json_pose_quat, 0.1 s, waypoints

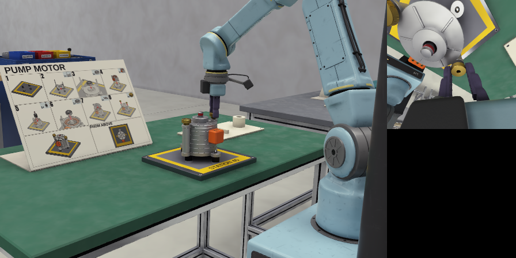R 510 -63 138, 0 0 -100, 83 -56 0, 24. Camera -304 899 382, 66 -71 -23, -73 -69 2
{"arm": {"position": [0.510, -0.063, 0.138], "rotation": [0.001, -0.884, -0.468, 0.002], "gripper": 0.024}}

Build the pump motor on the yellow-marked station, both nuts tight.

{"arm": {"position": [0.515, -0.058, 0.139], "rotation": [0.002, -0.967, -0.257, 0.001], "gripper": 0.017}}
